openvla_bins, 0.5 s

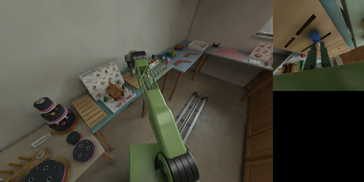R -62 -189 1232, 15 93 34, 94 -24 23, 13. Base. Camera 1633, 0 -70 -71

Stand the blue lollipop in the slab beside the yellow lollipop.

128 133 133 128 128 128 32 128 128 128
